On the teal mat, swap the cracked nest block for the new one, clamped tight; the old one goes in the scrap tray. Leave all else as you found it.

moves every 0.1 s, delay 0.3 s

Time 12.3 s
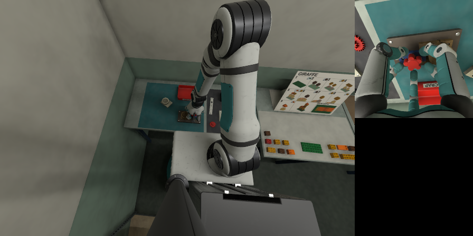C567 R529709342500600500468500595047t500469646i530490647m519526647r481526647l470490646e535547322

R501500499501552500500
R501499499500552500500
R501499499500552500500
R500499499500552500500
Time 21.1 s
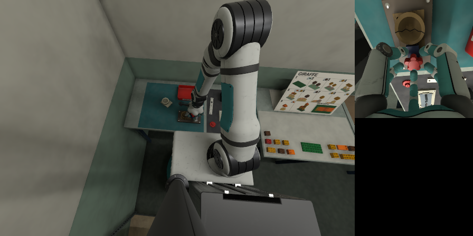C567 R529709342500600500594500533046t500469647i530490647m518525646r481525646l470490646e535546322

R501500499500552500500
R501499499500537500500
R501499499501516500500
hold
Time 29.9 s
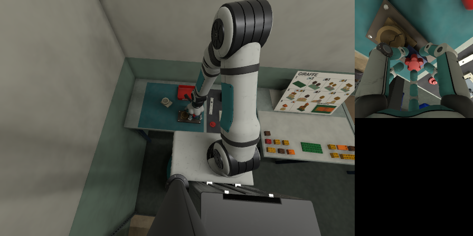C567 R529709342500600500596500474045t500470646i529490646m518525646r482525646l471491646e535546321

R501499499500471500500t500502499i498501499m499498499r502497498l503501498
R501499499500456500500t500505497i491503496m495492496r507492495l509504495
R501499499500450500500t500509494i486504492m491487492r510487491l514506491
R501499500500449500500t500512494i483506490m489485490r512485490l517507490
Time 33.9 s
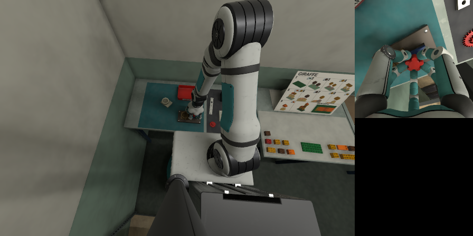C567 R529708342500600500504500400031t500477645i522493645m513520645r486519646l478493645e535546321

R501499499500550500500t500498501m501501501r500501501
R501499499500553500500
R501499499500553500500
R501499499500552500500
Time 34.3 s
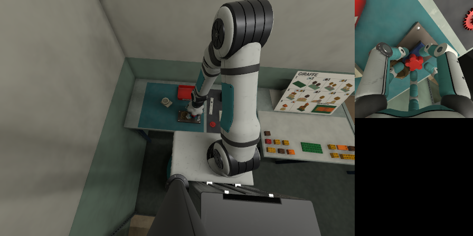C567 R529708342500600500465500406046t500470646i530490646m519525646r481526646l471490646e535546321

R501499499500552500500
R501499499500553500500
R501500499500553500500
R501500499500553500500
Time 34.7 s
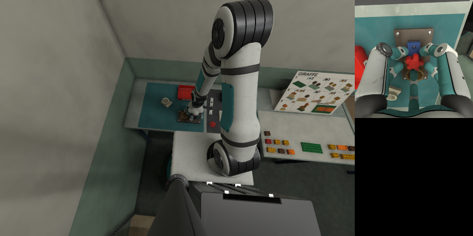C567 R529708342500600500409500459046t500469647i530490646m519525647r482525647l470490646e535546321

R501499499500553500500
R500499499500553500500
R500499499500553500500
R501499499500552500500
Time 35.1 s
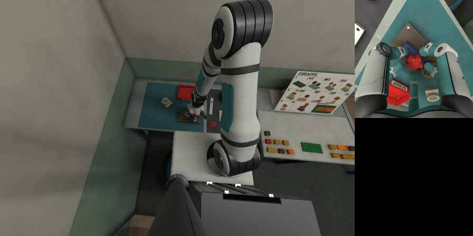C567 R529708342500600500407500537046t500469647i530490646m519525647r482525647l470490646e535546321

R501499499501552500500
R501499499501553500500
R501499499500553500500
R501499499500553500500
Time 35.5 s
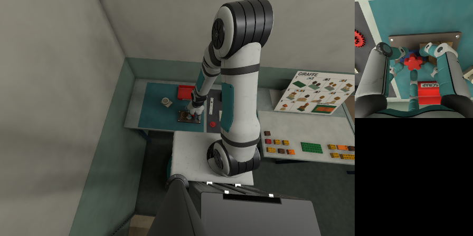C567 R529708342500600500461500592046t500469647i530490646m519525647r482525647l470490646e535546321

R501500499500553500500
R501500499500553501500
R501499499500553500500
R501499499500552500500
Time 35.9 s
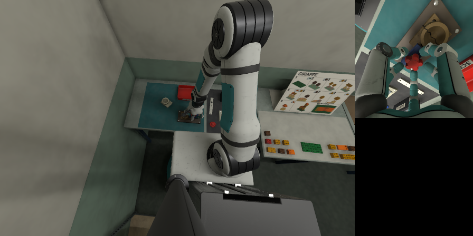C567 R529708342501600500539500592046t500469647i530490646m519525647r482525647l470490646e535546321

R500499499501553500500
R501499499501553500500
R501499499500552500500
R501499499500539500500
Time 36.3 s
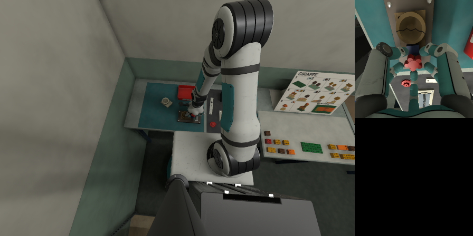C567 R529708342500600500596500527046t500469647i530490646m519525647r482525647l470490646e535546321

R500499499500518500500
hold
hold
Rm499500500
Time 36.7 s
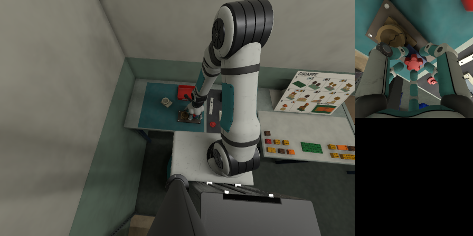C567 R529708342500600500596500473046t500469647i530490646m519525647r482525647l470490646e535546321

Rt500504500i497501500m497497500r502497500l503501500
R501499499500499500500t500507500i494502500m495494500r505494500l506502500
R501499499500498500500t500510500i491503500m494492500r506491500l509503500
R501500499500497500500t500511500i489503500m493491500r507490500l511504500
R501500499500493500500i489503500m497495500r503495500l511504500
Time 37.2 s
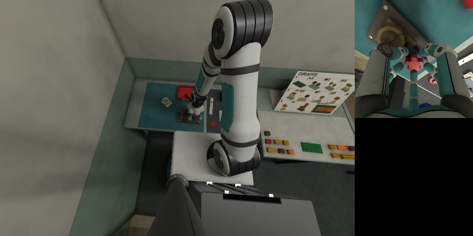C567 R529708342500600500596500472043t500471647i529491646m517524647r483524647l471490646e535546321

R501499500500486500500t500500499i495501500m500499499r501499499l505502500
R501500499500470500500t500507496i493502495m494491494r507491494l508503495
R501500499500455501500t500517490i480506486m486480486r515480485l521507486
R501499499500449501500t500525485i469510477m480471477r521471476l531510476
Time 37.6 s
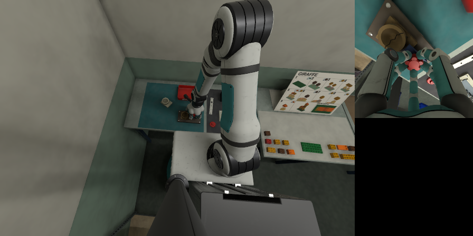C567 R529708342500600500599499484028t500479648i520494648m513518648r486518648l480493648e535546321

R501499500501446500500t500526483i467511475m479470474r522470473l533511474
R501498500501446500500
R500498500500447500500t500525484i469510476m480472475r521472474
R501498500500448500500
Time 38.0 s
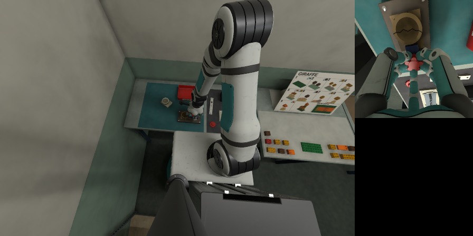C567 R529708342500600500590500545022t500481646i519494646m511516646r488515646l481494646e535546321

R501498500500449500500
R501498500500449500500
R501498500500449500500
R501498500500450501500
